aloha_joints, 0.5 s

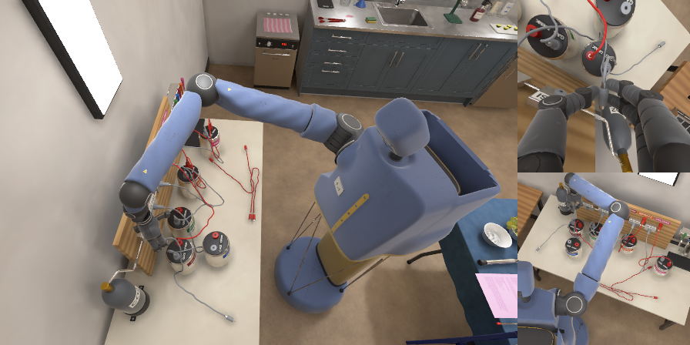R joints 108 25 -116 84 -70 23 48, 869 -126 382, -6 9 -99, -20 98 10, 9, tips 0 -18 176, 15 11 177, -15 17 177. Torso joints 814. Base. Camera 657 349 1460, -21 -53 -82, -95 29 6
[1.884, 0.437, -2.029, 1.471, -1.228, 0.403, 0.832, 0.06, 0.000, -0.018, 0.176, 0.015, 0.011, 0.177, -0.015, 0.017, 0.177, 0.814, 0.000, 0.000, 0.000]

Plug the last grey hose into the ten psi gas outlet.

[1.812, 0.511, -2.040, 1.477, -1.239, 0.288, 1.218, 0.00, 0.000, 0.006, 0.164, 0.015, -0.007, 0.169, -0.015, -0.002, 0.170, 0.814, 0.000, 0.000, 0.000]
